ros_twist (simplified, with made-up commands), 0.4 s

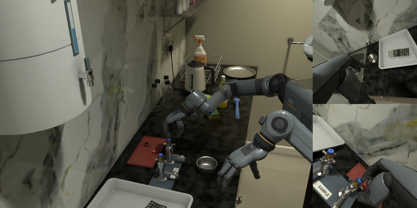R 599 -255 1033, 2 0 -100, 94 -34 2, 25, tips 17 26 124, 25 68 125, 6 68 125, -13 40 67. L 521 307 1208, 0 0 -100, -100 0 0, 96, tips 17 13 122, 29 -106 123, 6 -107 125, -18 -107 121. Base. Camera 890 1052 1895, -14 -88 -46, -98 19 -5

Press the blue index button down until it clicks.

right_twist: {linear: {x: -0.075, y: 0.005, z: 0.175}, angular: {x: 0.00, y: 0.00, z: 0.00}}
right_gripper: {position: 0.062}
right_thumb: {thumb_x: 0.000, thumb_y: -0.042, thumb_z: 0.000}
right_index: {index_x: 0.003, index_y: 0.038, index_z: -0.002}
right_middle: {middle_x: 0.000, middle_y: 0.043, middle_z: 0.000}
right_ring: {ring_x: 0.000, ring_y: 0.000, ring_z: 0.000}
left_twist: {linear: {x: 0.000, y: 0.000, z: 0.000}, angular: {x: 0.00, y: 0.00, z: 0.00}}
left_gripper: {position: 0.096}
left_thumb: {thumb_x: 0.000, thumb_y: 0.000, thumb_z: 0.000}
left_index: {index_x: 0.000, index_y: 0.000, index_z: 0.000}
left_middle: {middle_x: 0.000, middle_y: 0.000, middle_z: 0.000}
left_ring: {ring_x: 0.000, ring_y: 0.000, ring_z: 0.000}
cmd_vel: {linear: {x: 0.000, y: 0.000}, angular: {z: 0.000}}
